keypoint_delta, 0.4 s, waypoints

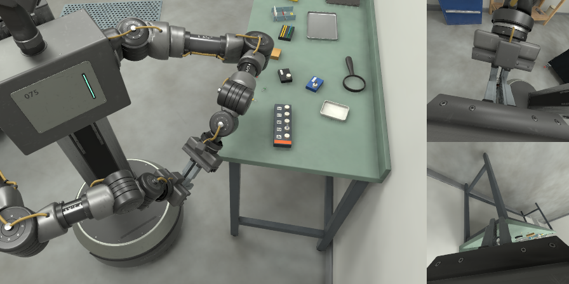R -126 946 513, 42 76 49, -69 -8 72, 7. L -129 902 506, -59 64 -50, -69 -8 72, 8. Camera 1811, -4 81 58, 100 5 0

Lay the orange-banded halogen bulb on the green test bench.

R500500500509501491492499510 L500500499507500494495499506
